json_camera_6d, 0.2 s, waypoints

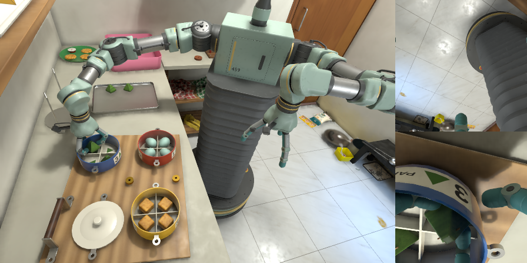R -431 59 884, -10 72 69, 17 -67 72, 44, tips 0 -30 132, 28 16 135, -23 16 133. L 231 40 711, -10 72 69, -97 -23 10, 142, tips 0 82 147, 71 -41 147, -71 -41 147. Base. Camera 732, 10 -72 -69
{"right": {"position": [-0.431, 0.059, 0.884], "rotation": [-0.980, -0.191, 0.055, 0.171, -0.670, 0.723], "gripper": 0.044, "thumb": [0.000, -0.030, 0.132], "index": [0.028, 0.016, 0.135], "middle": [-0.023, 0.016, 0.133]}, "left": {"position": [0.231, 0.040, 0.711], "rotation": [-0.229, 0.658, -0.717, -0.968, -0.232, 0.097], "gripper": 0.142, "thumb": [0.000, 0.082, 0.147], "index": [0.071, -0.041, 0.147], "middle": [-0.071, -0.041, 0.147]}, "base": [0.000, 0.000, 0.000]}

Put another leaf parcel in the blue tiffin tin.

{"right": {"position": [-0.431, 0.059, 0.884], "rotation": [-0.980, -0.190, 0.055, 0.170, -0.669, 0.723], "gripper": 0.029, "thumb": [0.000, -0.026, 0.130], "index": [0.029, 0.017, 0.135], "middle": [-0.019, 0.010, 0.130]}, "left": {"position": [0.231, 0.040, 0.711], "rotation": [-0.230, 0.659, -0.716, -0.968, -0.233, 0.096], "gripper": 0.142, "thumb": [0.000, 0.082, 0.147], "index": [0.071, -0.041, 0.147], "middle": [-0.071, -0.041, 0.147]}, "base": [0.000, 0.000, 0.000]}
